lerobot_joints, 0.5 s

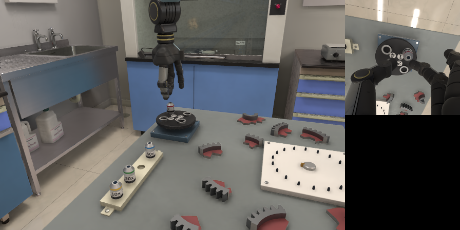R joints 15 61 -13 94 24 27 49, 690 -293 152, 0 -1 -100, -3 -100 1, 25, tips 0 -23 176, 30 97 175, 0 25 177, -30 96 175. Torso joints 901. Camera 463 552 428, 22 -89 -39, -97 -23 -3
{"j1.pos": 15.5, "j2.pos": 60.7, "j3.pos": -12.7, "j4.pos": 94.4, "j5.pos": 23.7, "j6.pos": 27.2, "j7.pos": 48.6, "grip.pos": 16, "thumb_x.pos": 0.0, "thumb_y.pos": -23.2, "thumb_z.pos": 175.9, "index_x.pos": 30.3, "index_y.pos": 97.0, "index_z.pos": 175.0, "middle_x.pos": 0.0, "middle_y.pos": 25.0, "middle_z.pos": 176.9, "ring_x.pos": -30.3, "ring_y.pos": 96.3, "ring_z.pos": 174.8, "t1.pos": 901.1}

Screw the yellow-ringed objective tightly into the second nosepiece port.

{"j1.pos": 7.8, "j2.pos": 56.3, "j3.pos": -6.9, "j4.pos": 100.8, "j5.pos": 12.4, "j6.pos": 23.8, "j7.pos": 32.6, "grip.pos": 27, "thumb_x.pos": 0.0, "thumb_y.pos": -32.7, "thumb_z.pos": 175.9, "index_x.pos": 30.3, "index_y.pos": 123.6, "index_z.pos": 158.0, "middle_x.pos": 0.0, "middle_y.pos": 31.6, "middle_z.pos": 177.6, "ring_x.pos": -30.3, "ring_y.pos": 123.8, "ring_z.pos": 157.4, "t1.pos": 901.0}
